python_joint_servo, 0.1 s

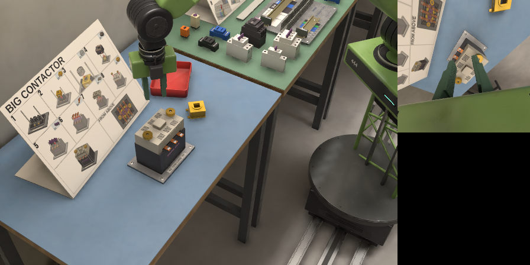R joints -5 40 86 0 54 98, 933 71 178, 0 0 -100, -100 5 0, 34. Torso joints 629. Base. Camera 1154 1017 1024, -24 -66 -71, -94 34 1
arm.servo_j([-0.082, 0.690, 1.506, -0.005, 0.943, 1.709])
arm.gripper.move(0.034)
torso.move(0.629)
base.move(0.000, 0.000, 0.000)

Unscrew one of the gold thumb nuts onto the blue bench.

arm.servo_j([-0.093, 0.679, 1.533, -0.005, 0.929, 2.069])
